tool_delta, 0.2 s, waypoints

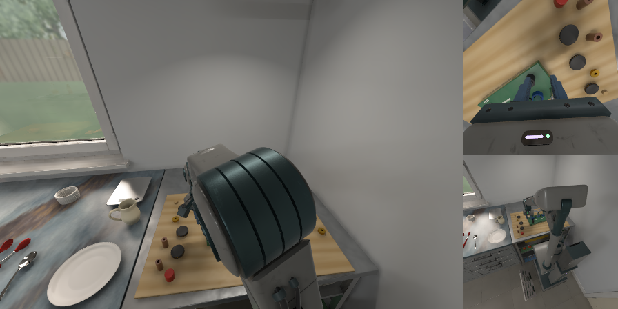R -95 511 429, 2 100 4, -94 0 34, 40. Base. Camera 1539, 0 48 88, 100 0 0

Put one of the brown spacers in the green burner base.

R553543509499502479500 B500500500
